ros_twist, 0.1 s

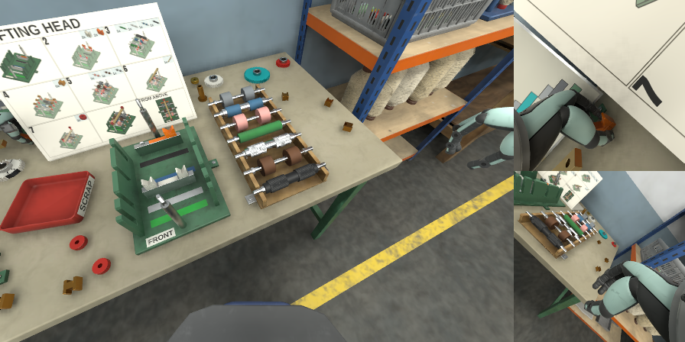R 413 -348 188, 0 0 -100, 91 42 0, 23, tips 13 22 105, 18 57 106, 3 57 105. L 620 669 15, 13 5 -99, -91 -39 -14, 14, tips 13 -21 104, 13 -58 105, 5 -37 62. Base. Head 0 42. Camera 197 0 459, 56 0 -83, 0 -100 0

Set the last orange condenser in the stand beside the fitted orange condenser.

right_twist: {linear: {x: 0.000, y: 0.000, z: 0.000}, angular: {x: 0.00, y: 0.00, z: 0.00}}
right_gripper: {position: 0.023}
right_thumb: {thumb_x: 0.000, thumb_y: 0.000, thumb_z: 0.000}
right_index: {index_x: 0.000, index_y: 0.000, index_z: 0.000}
right_middle: {middle_x: 0.000, middle_y: 0.000, middle_z: 0.000}
left_twist: {linear: {x: 0.000, y: 0.000, z: 0.000}, angular: {x: 0.00, y: 0.00, z: 0.00}}
left_gripper: {position: 0.009}
left_thumb: {thumb_x: -0.001, thumb_y: -0.037, thumb_z: -0.008}
left_index: {index_x: 0.009, index_y: 0.020, index_z: 0.000}
left_middle: {middle_x: 0.000, middle_y: 0.000, middle_z: 0.000}
cmd_vel: {linear: {x: 0.000, y: 0.000}, angular: {z: 0.00}}
head: {pan: 0.00, tilt: 0.00}
